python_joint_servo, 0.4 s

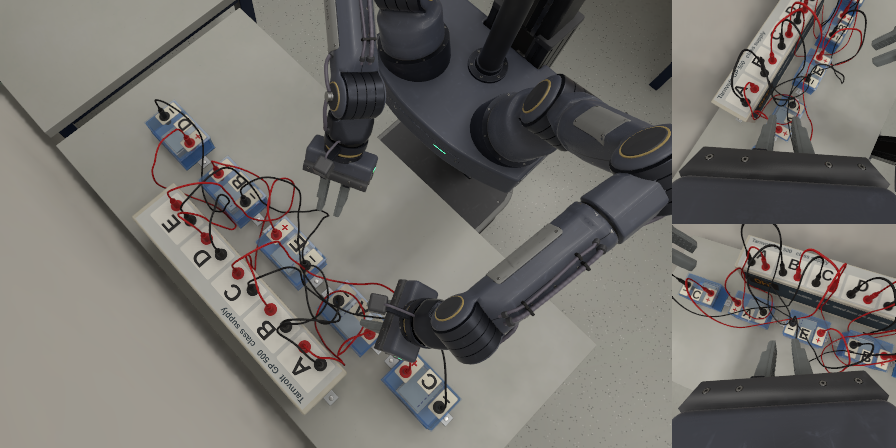R joints -25 29 15 101 -45 40 40, 489 40 244, 46 22 -86, 43 -90 0, 21. L joints 20 29 21 76 -2 64 -70, 570 228 255, 22 -46 -86, -90 -43 0, 21. Torso joints 510. Base. Camera 690 268 1131, -20 -21 -96, -73 68 0
right.servo_j([-0.439, 0.510, 0.262, 1.756, -0.792, 0.706, 0.690])
right.gripper.move(0.021)
left.servo_j([0.354, 0.513, 0.360, 1.330, -0.029, 1.109, -1.218])
left.gripper.move(0.021)
torso.move(0.510)
base.move(0.000, 0.000, 0.000)

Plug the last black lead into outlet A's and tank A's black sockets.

right.servo_j([-0.233, 0.222, 0.317, 1.923, -0.600, 0.724, 0.401])
right.gripper.move(0.065)
left.servo_j([0.434, 0.278, 0.386, 1.591, 0.053, 1.087, -1.267])
left.gripper.move(0.080)
